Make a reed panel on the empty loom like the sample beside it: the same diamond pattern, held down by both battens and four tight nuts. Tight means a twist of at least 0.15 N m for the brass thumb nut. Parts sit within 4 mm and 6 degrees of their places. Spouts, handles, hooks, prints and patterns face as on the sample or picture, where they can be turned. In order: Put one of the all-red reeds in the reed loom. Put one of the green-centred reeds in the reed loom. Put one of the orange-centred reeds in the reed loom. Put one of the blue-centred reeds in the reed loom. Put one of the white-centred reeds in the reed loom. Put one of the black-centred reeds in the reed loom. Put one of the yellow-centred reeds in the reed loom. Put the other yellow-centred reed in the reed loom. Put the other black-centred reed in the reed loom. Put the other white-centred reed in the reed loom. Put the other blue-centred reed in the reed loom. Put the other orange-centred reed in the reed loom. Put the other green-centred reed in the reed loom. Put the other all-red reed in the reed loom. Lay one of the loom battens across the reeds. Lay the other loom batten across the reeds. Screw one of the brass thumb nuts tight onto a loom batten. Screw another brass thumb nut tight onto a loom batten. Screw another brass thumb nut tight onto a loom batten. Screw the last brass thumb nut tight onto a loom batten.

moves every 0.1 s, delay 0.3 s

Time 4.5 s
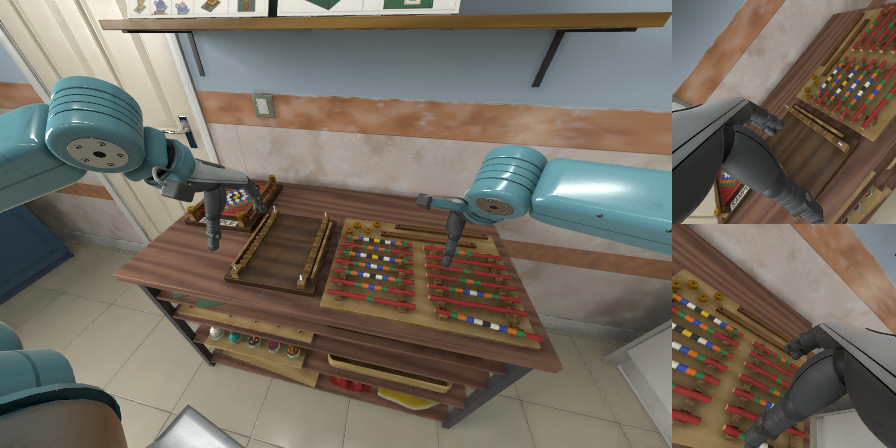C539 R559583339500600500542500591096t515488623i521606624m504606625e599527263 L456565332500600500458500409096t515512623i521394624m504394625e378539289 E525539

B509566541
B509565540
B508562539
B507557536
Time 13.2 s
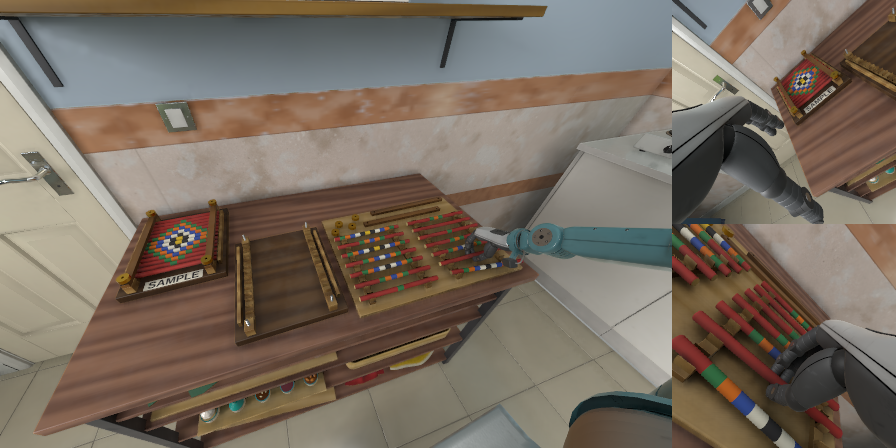C541 R605632370496599513470486594008t516536624i523559625m506559625e624545286 L395564266500600500538500407096t515512623i521394624m504394625e374538180 E478541

R494467500500500501500t503526488i497486494
R487460501t503525489i497487495m499487494
R471466502t502523490m499488494
R456479504501500500500t502522491i497488496m499489495
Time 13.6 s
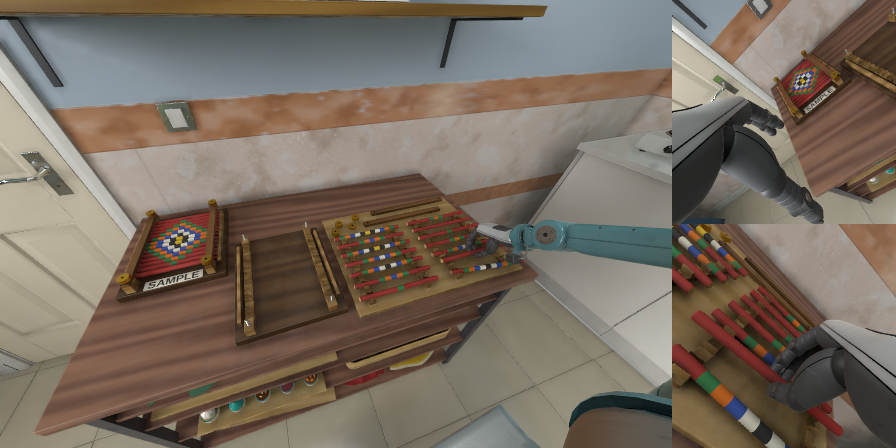C541 R604626370496599513470486594007t516537623i524559625m507559624e626543281 L395564266500600500538500407096t515512623i521394624m504394625e374538180 E478541

R447491505t502521492i497489496
R445498505501500500500t502520492
R444500505502500501500t502519493i498489496m499490496
R444500504502500501500t502518493i499490496m499491496
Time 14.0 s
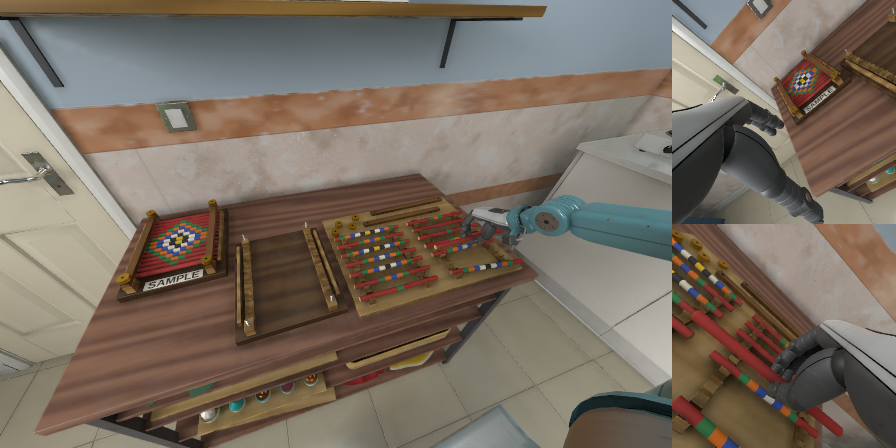C541 R591614371495599514470485594007t516536623i524559625m507559625e626542282 L395564266500600500538500407096t515512623i521394624m504394625e374538180 E478541

R444500504503500501500t502519493
R444500504503500501500e480502530
R444500504503500502500e477502531
R445499505503500502500t502521492i498490496m499490495e474504531
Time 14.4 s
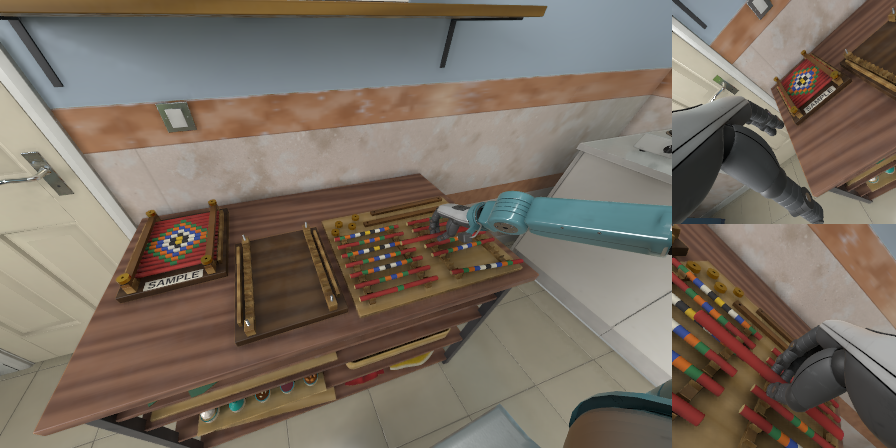C541 R567614373495599516470483594008t515536624i524559625m506559625e620544292 L395564266500600500538500407096t515512623i521394624m504394625e374538180 E478541

R445501504504500501500e472506530
R445501504504500501500
R445500503504500501500
R444500504505499502500t502523491i498488496m500489495
